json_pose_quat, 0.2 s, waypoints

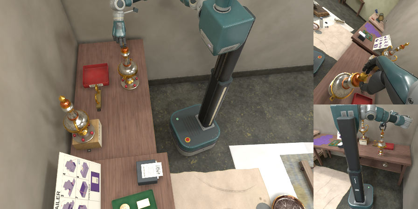R 473 -307 1131, 0 0 -100, 32 95 0, 32, tips 15 23 124, 24 70 125, 6 70 125, -10 40 66, -21 39 59. Base. Camera 669 761 2165, -19 -48 -86, -93 36 0
{"arm": {"position": [0.473, -0.307, 1.131], "rotation": [0.001, 0.160, 0.987, 0.000], "gripper": 0.032, "thumb": [0.015, 0.023, 0.124], "index": [0.024, 0.070, 0.125], "middle": [0.006, 0.070, 0.125], "ring": [-0.010, 0.040, 0.066], "little": [-0.021, 0.039, 0.059]}, "base": [0.000, 0.000, 0.000]}

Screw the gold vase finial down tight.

{"arm": {"position": [0.472, -0.305, 1.131], "rotation": [0.001, -0.058, 0.998, 0.001], "thumb": [0.014, 0.023, 0.124]}}
